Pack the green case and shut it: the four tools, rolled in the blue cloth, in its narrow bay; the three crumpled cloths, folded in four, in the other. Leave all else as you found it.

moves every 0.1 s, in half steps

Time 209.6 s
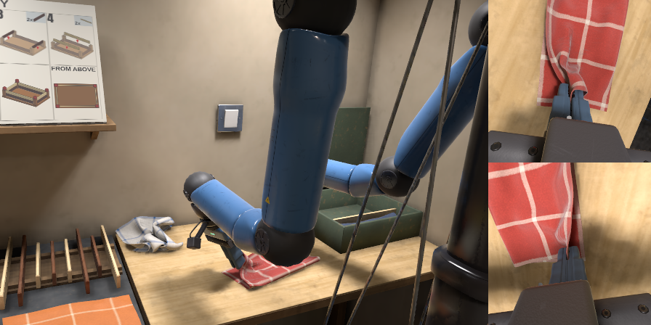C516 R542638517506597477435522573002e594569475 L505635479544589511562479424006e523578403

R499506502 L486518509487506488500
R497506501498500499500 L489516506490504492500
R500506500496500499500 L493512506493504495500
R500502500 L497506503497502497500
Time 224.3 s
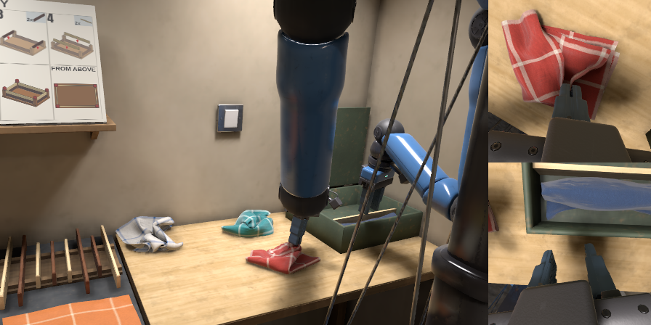C516 R595609519493599513575497566039e624577441 L543631505482597483572525564002e535569437

L512520509499500502500
hold
hold
hold
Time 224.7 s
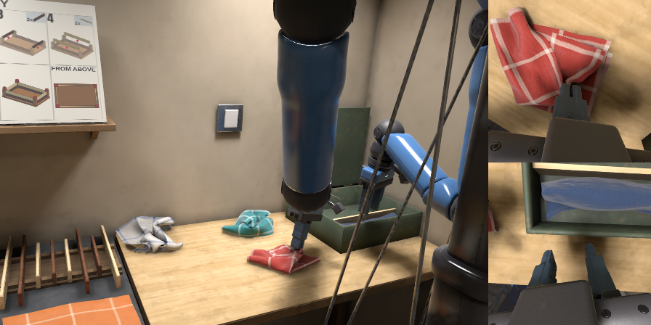C516 R595609519493599513575497566039e624577441 L545634506481597483572526564002e536568439

hold
L511508504
L520516508
L517518505
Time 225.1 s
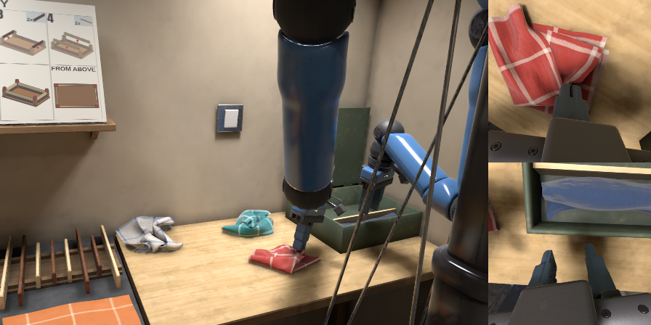C516 R595609519493599513575497566039e624577441 L547636507481597483572526564002e537567441

L510516502500500500514
L504510500
hold
L499500497
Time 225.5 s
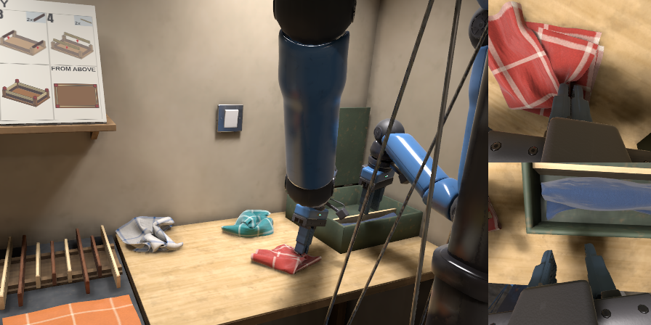C516 R595609519493599513575497566039e624577441 L548638507481597483572526564013e538566442

hold
hold
L502498501
L508498507
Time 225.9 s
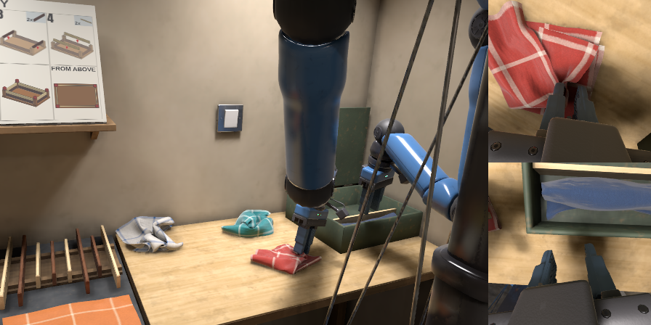C516 R595609519493599513575497566039e624577441 L548638507481597483572526564016e538566442

L514496512
L516492515
L516488515500500500508
L512480509
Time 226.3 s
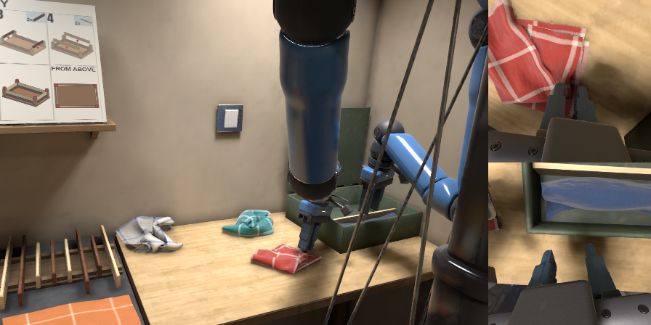C516 R595609519493599513575497566039e624577441 L552636510481597483572526564016e540564445

L505470504501500498520
L502462501503500497500
L499458497504500495518
L492460493507500492500
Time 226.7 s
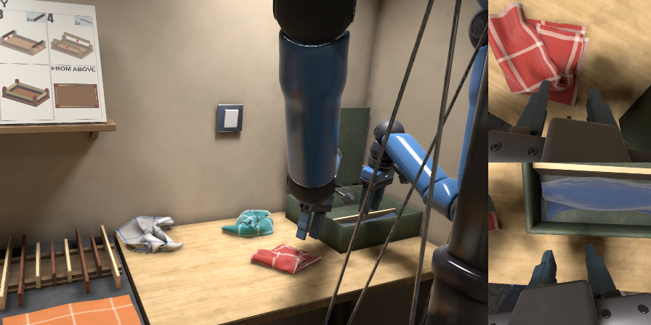C516 R595609519493599513575497566039e624577441 L552627510484598486573522565049e539565443

L484464487511500489513
L476468480512500487500
L468470472510502487512
L458474466510502487500
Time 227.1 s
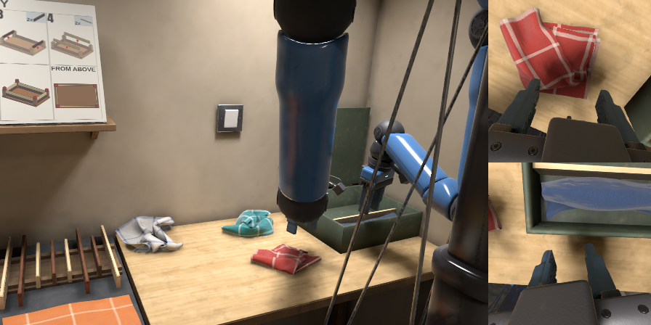C516 R595609519493599513575497566039e624577441 L546620505494600494575509565074e533571433

L453480462509500488506
L458488464508500490500
L469492470507500494500
L483496484
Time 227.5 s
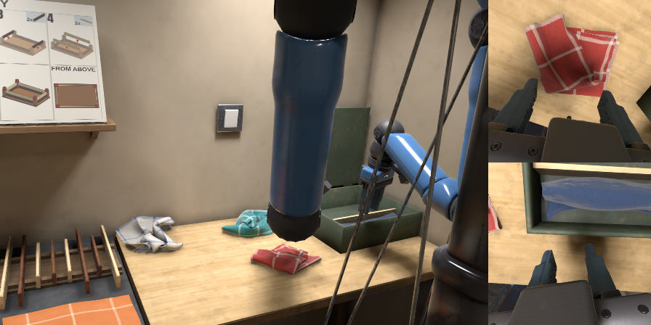C516 R595609519493599513575497566039e624577441 L538617498500600500575500566080e528575421

L493500495500500500500
hold
hold
L489504506500500500494
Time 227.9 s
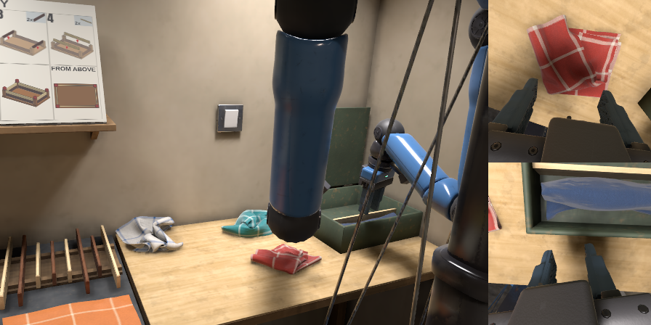C516 R595609519493599513575497566039e624577441 L537618498500600500575500566080e528575420

L476508512500500500485
L465512518
L460518520500502500483
L460524520
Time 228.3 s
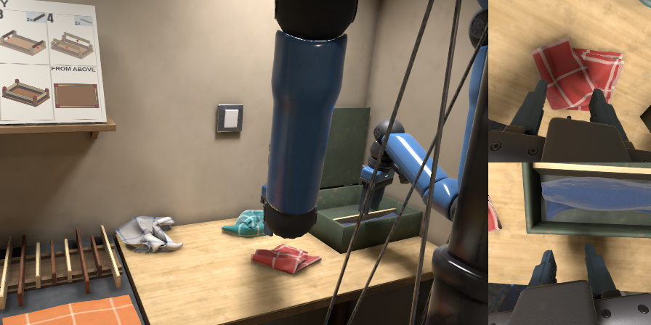C516 R595609519493599513575497566039e624577441 L529621502500600500576500565056e526575423

L464526520500500500494
L469526518
L473528515500502500495
L478532513
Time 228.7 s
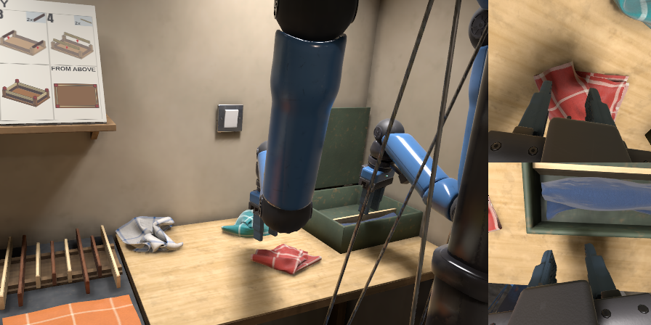C516 R595609519493599513575497566039e624577441 L522628506501600499576500565045e525574426

L480532512
L486536509
L488538508502500501497
L491534505
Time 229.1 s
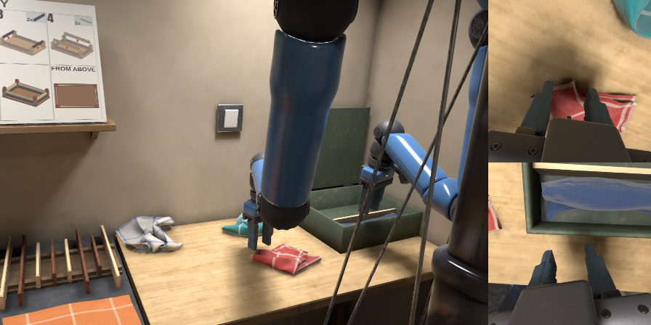C516 R595609519493599513575497566039e624577441 L519636508500600500576500564042e524573428

L495528502
L497522501
L500516500
L500508500
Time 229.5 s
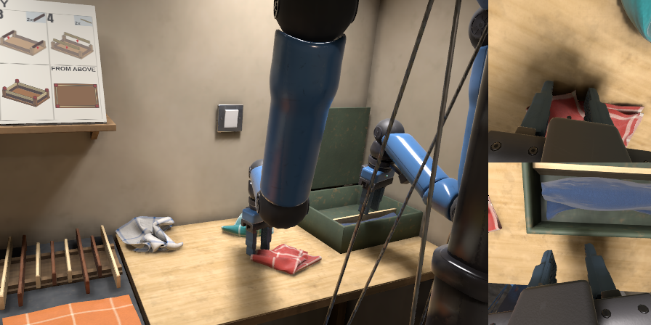C516 R595609519493599513575497566039e624577441 L518641508500600500576500564042e523573429

hold
L500500500
L500500500500500500490
L500500500500500500490
L500500500500500500490
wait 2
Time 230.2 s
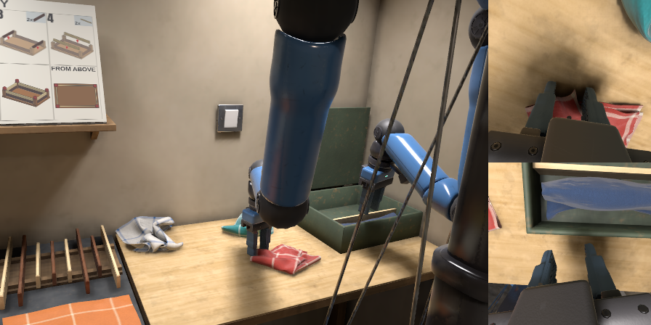C516 R595609519493599513575497566039e624577441 L518641508500600500577500564032e523573429

L500500500500500500497
hold
hold
hold
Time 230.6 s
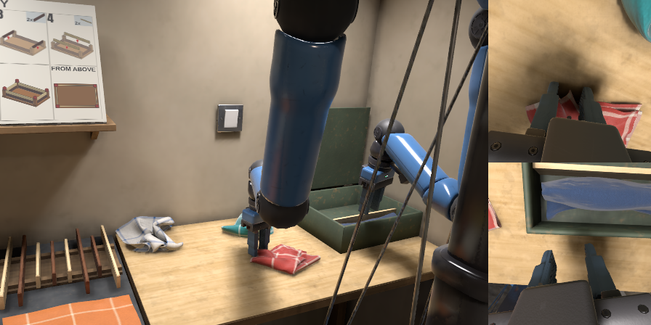C516 R595609519493599513575497566039e624577441 L518641508500600500576499564029e523573429

hold
L500500500500500500490
hold
L500500500500500500497
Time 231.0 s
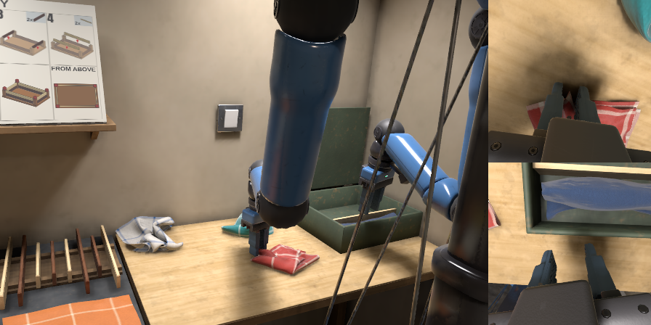C516 R595609519493599513575497566039e624577441 L518641508501600500576499564016e523573429

hold
L501500498499500502492
L501500498499500502492
L500500500500500500495
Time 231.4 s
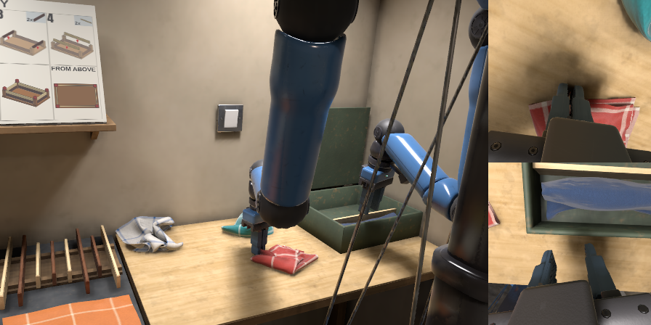C516 R595609519493599513575497566039e624577441 L519641508500600500576500564004e524573429

hold
hold
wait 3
L503492499
L505482498
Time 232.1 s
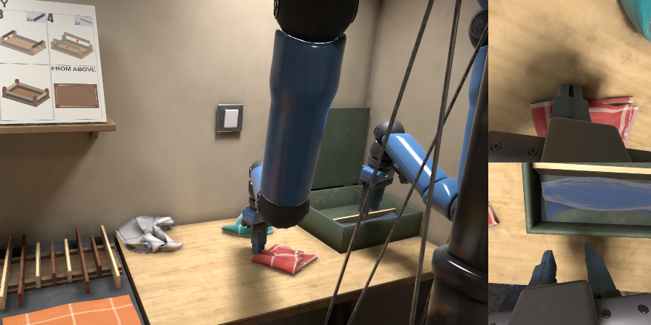C516 R595609519493599513575497566039e624577441 L519640508500600500576500564004e524573429

L508474497
L512470498
L517468496500504500500
L519468495500508500500
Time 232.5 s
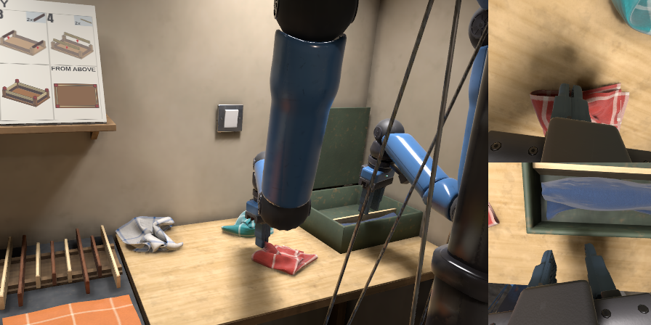C516 R595609519493599513575497566039e624577441 L521634508500600500577500563004e524573428

L522472494500508500500
L524474494498508499500
L526474495498510499500
L527476496500512500500
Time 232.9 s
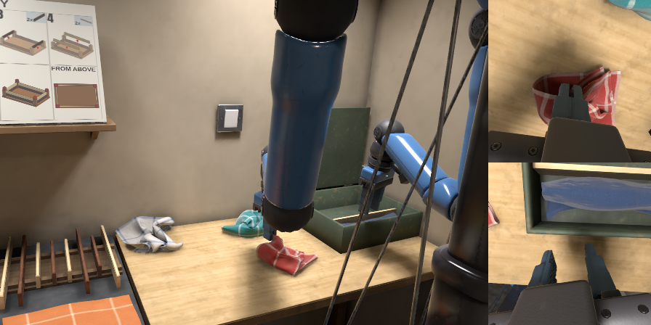C516 R595609519493599513575497566039e624577441 L527627507500600500582500558004e526573427

L531482497500514500500
L534482501500514500500
L533486504500516500500
L531494508500518500500
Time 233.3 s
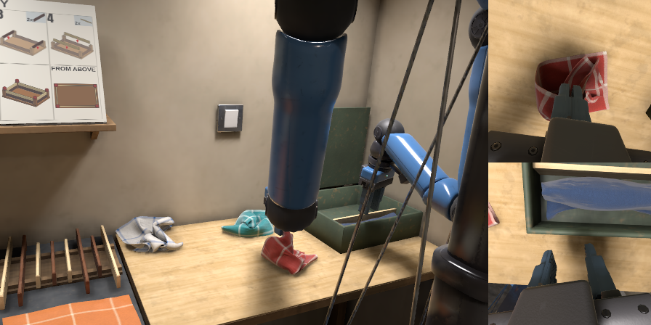C516 R595609519493599513575497566039e624577441 L534624507500600500588500548003e528573427

L529504514501522498500
L525512519501524498500
L519518523500524500500
L512522524500524500500
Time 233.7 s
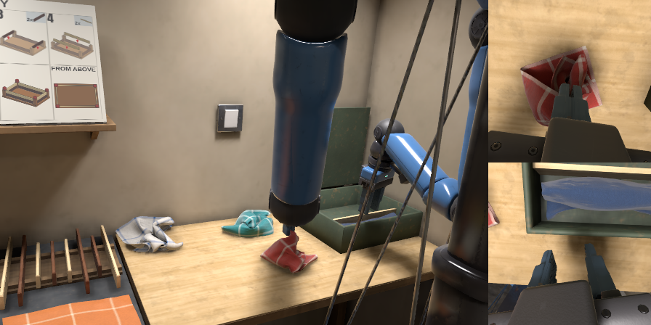C516 R595609519493599513575497566039e624577441 L539626511500600500595500532003e529572431

L508524523500524500500
L504524523500522500500
L499522519500518500500
L497516514502514501500
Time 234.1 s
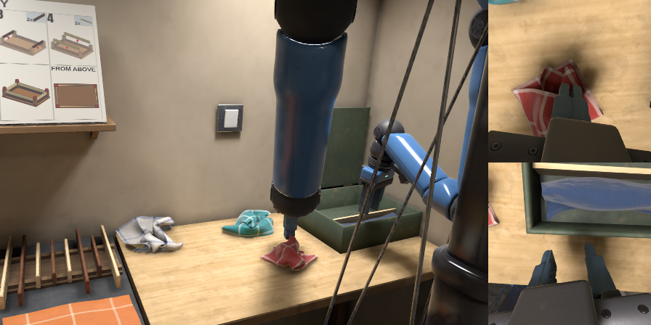C516 R595609519493599513575497566039e624577441 L540632516500600499599500516003e530569437

L498508506502508501500
L499502502
hold
hold
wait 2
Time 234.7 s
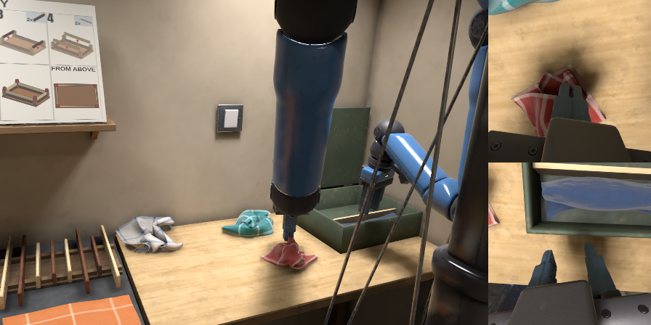C516 R595609519493599513575497566039e624577441 L540633516500600500599500512003e530569437

L497486497504504500500
L496468494509508499500
L492454493513510499500
L489446489517512500500
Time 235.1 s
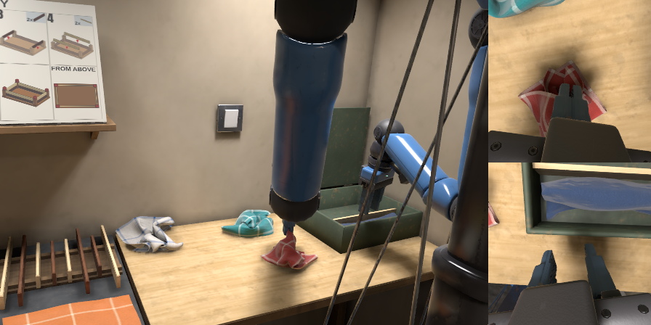C516 R595609519493599513575497566039e624577441 L539626516500600507600499507003e529571432

L486442488520514499500
L485442490520514499500
L484442491517514500500
L484442491517514500500
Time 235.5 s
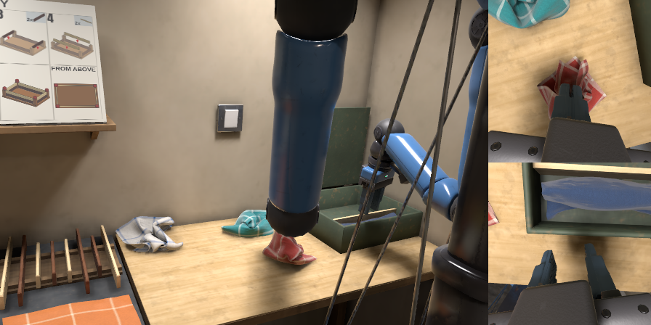C516 R595609519493599513575497566039e624577441 L536613513502598521600499496003e528574423

L481444493519514501500
L481444493520514499500
L481442493522514498500
R498498499500498500503 L479444494523512496500
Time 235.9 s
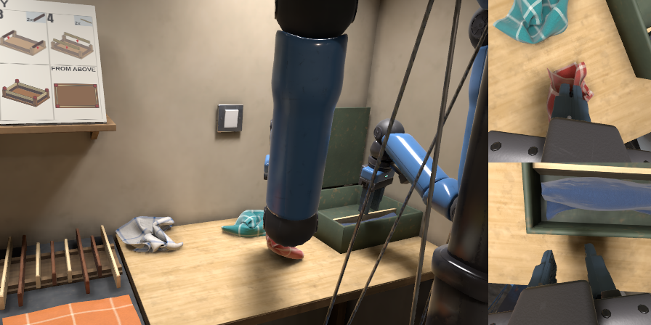C516 R595609519493599513575497566039e624577441 L532600512506593536599500485003e526576416

R494494500502494505500 L477444493524510494500
R484490502504490510504 L477444493526510493500
R476488501509484514500 L475444492526510493500
R470484501512480518506 L473444493525510493500
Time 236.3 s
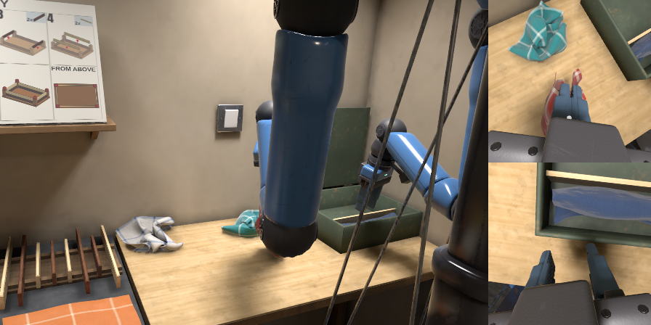C516 R592607520485598516570499571043e624577439 L526588510514584553597499477003e524577409

R465484501512478520500 L473444493525510493500
R462486502511478522504 L473444491526510493500
R461486500511478522500 L475444492526510493500
R458488498512478520503 L474444494526510495500
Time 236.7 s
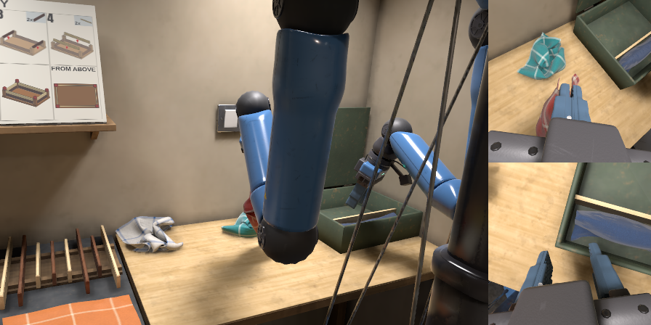C516 R584604520467592520557502582049e625577436 L520575508523571567595499469003e524578404

R456488497513478520500 L474442494526510493500
R456490497513478522505 L474442494525510491500
R456492497511478522500 L474442496526510489500
R455492495512478520504 L473440498529510488500
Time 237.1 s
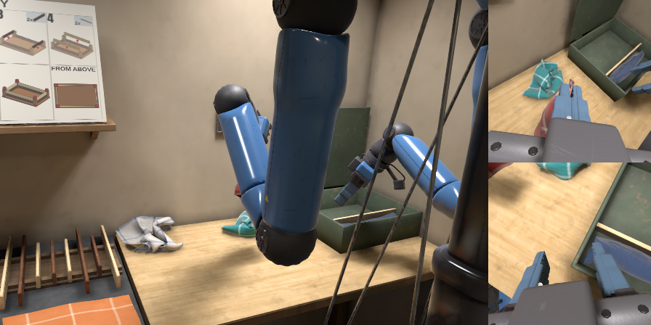C516 R574602519449584521541502591057e626577434 L514562507533554577592499462003e523578403

R453494494511478522500 L472440500529510488500
R451496493510480523506 L474444500526510489500
R449496493508480523500 L478454500522510489500
R447496492506480524506 L485464500516506491500
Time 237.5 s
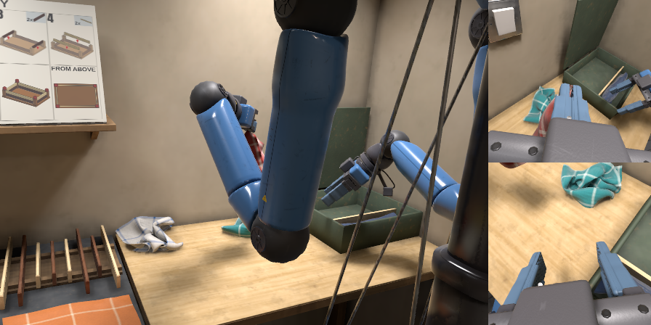C516 R563601518433572517526501597067e626577434 L509550506543535583589500454003e520577406

R445498491505480526500 L491480501510502496500
R442500488502480527507
R441500487502482527500
R441500487505482526505
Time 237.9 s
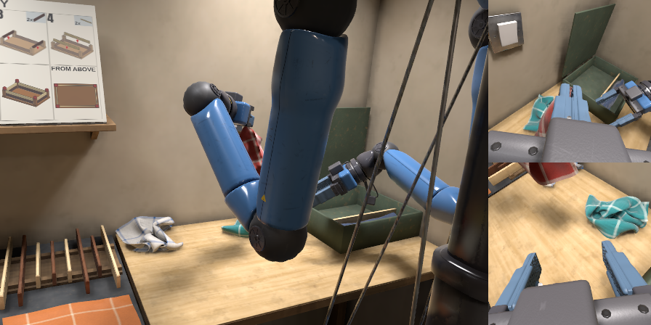C516 R550601515418557508511502599080e626577436 L507547507544530584589500454003e520577406

R451502489504484521500
R464502492503488514500
R481500494501494507500
hold
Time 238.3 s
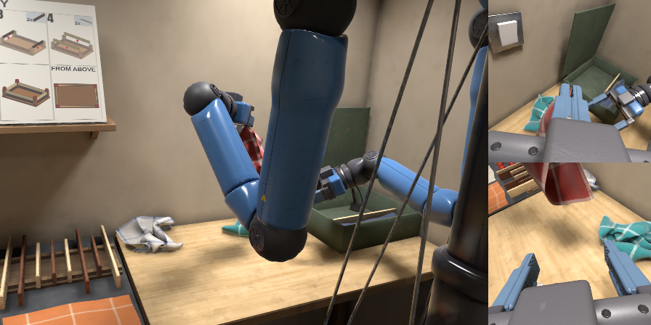C516 R541601513412547501501500600085e625577439 L507548507544530584589500454003e520577406

hold
hold
R500500500
hold
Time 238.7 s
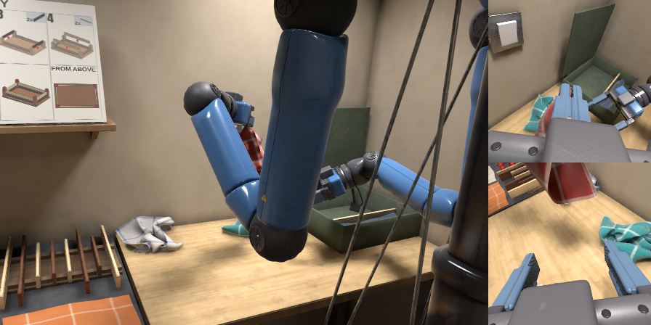C516 R541601513412547501501500600085e625577439 L507547507544530584589500454003e520577406

hold
hold
hold
hold
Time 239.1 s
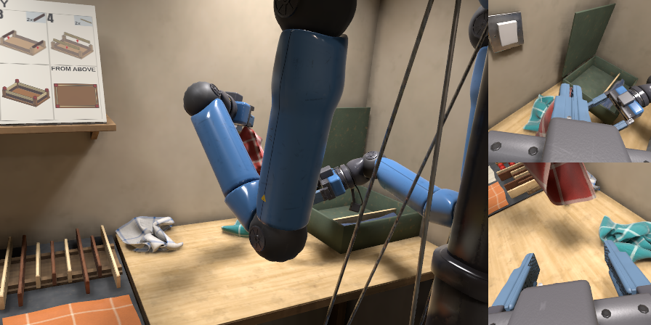C516 R541601513412547501501500600085e625577439 L507548507544530584589500454003e520577406

hold
hold
hold
hold
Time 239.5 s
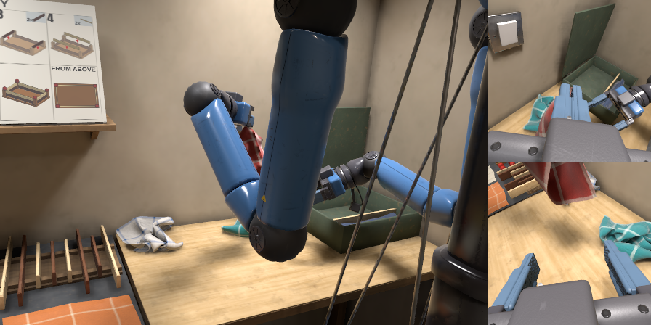C516 R541601513412547501501500600085e625577439 L507548507544530584589500454003e520577406

hold
hold
R499494504499496502496 L501498498500506500500
R496490505499490504491 L501494498500512500500
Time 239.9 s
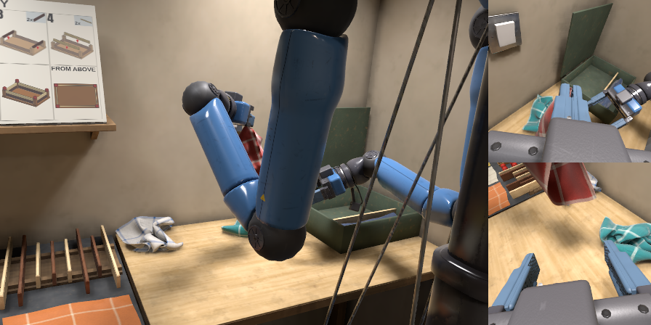C516 R541600514411546499499500600085e625577440 L508547506547530583587500451003e519577406

R491488507499488504500 L498494499500518500500
R489484511500486506487 L497492501500522500500
R489482511500484506500 L498492499500522500500
R489480511500482506494 L499492497499522502500
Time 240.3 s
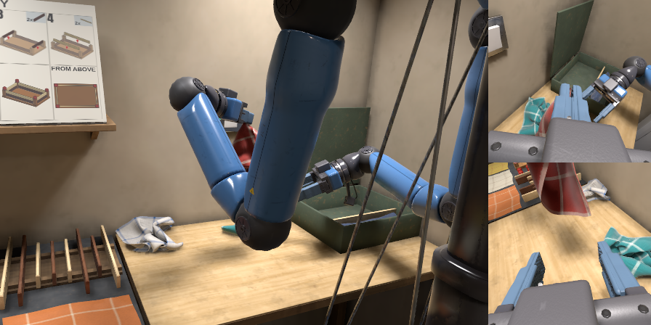C516 R539597516410542489488500599065e622578447 L507546506559530575578500438003e514576413

R490480509498482506500 L500490496499522502500
R492480510498482506494 L500490496498522499500
R492480510500482506500 L499490497500522500500
R489480511500484506495 L498490499500522500500
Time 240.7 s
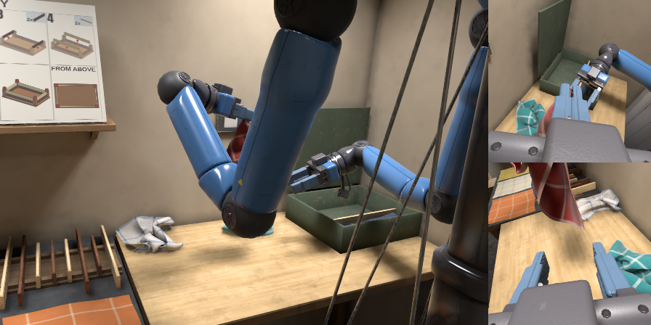C516 R537592518411538476474500597054e618577457 L507543506571531563566500425003e508574419

R489482511499484504500 L497492497500522500500
R492482510499484504496 L497492497500522500500
R493484506500486504500 L499492497500518500500
R496488505500490504500 L499494497500512500500
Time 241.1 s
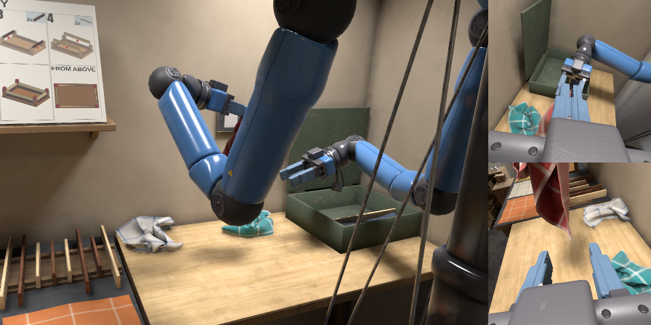C516 R535589520413535466463500593049e615576465 L506542505580531552555500416003e502571425

L500496496500506500500
R500496500
hold
hold
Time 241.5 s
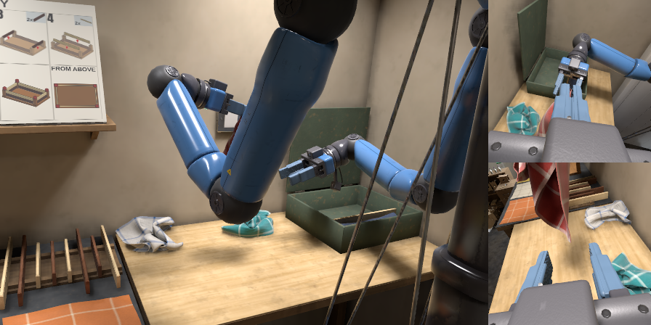C516 R534588520413534465462500593049e614575467 L506541505581531551553500415003e501570426

hold
hold
hold
hold
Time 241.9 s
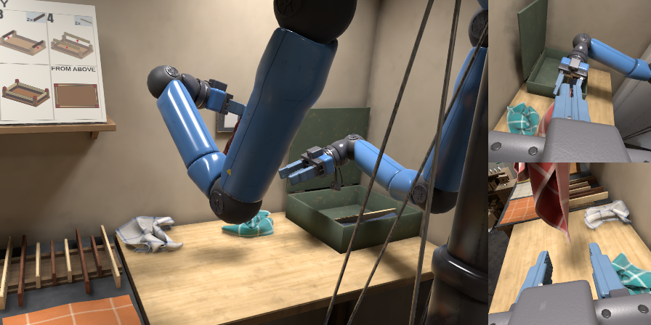C516 R534588520413534465463500593049e614575467 L506542505580531551553500415003e502570426

hold
hold
hold
hold
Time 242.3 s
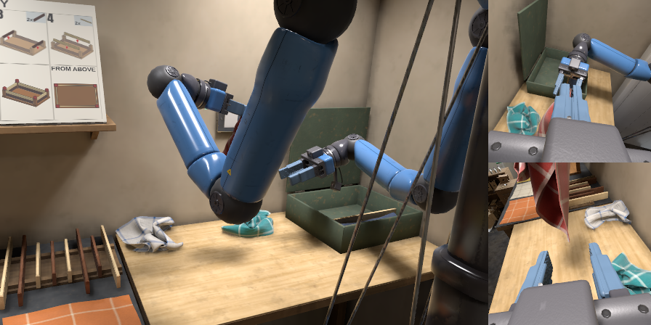C516 R534588520413534465463500593049e614575467 L506542505580531551553500415003e502570426

hold
hold
hold
hold
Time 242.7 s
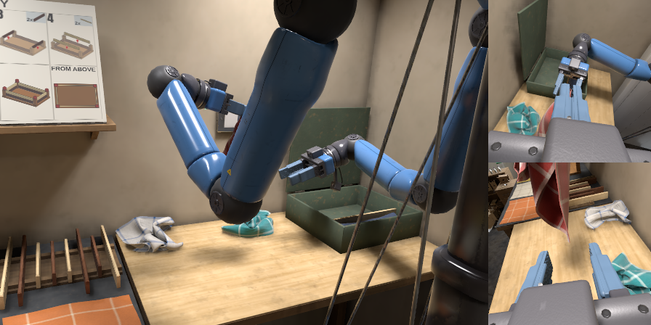C516 R534588520413534465463500593049e614575467 L506542505580531551553500415003e502570426

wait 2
R498500499
R489500496
R478502491500498500497
R467504487
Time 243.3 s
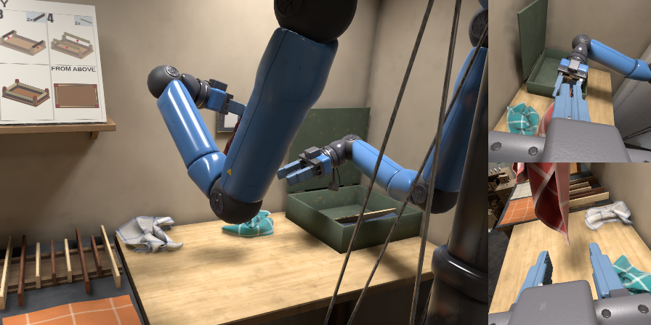C516 R532589519413534464462500592049e613575467 L506542505580531551553500415003e502570426

R459504484
R457506483
R459508484500502500479
R467508487
